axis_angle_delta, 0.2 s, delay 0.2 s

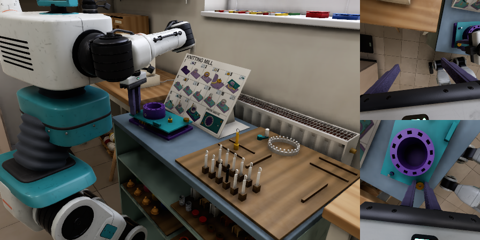R 407 84 777, 0 0 -100, -99 -17 0, 24. L 399 324 1007, 0 0 -100, 0 -100 0, 128. Base. Camera -358 -750 1236, 73 55 -41, 61 -79 1

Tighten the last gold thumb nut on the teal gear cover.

right position: 0.0 0.0 0.0; rotation: 0.00 0.02 -1.00 2.4; gripper: 3.9
left position: 0.0 0.0 0.0
base: 0.0 0.0 0.0
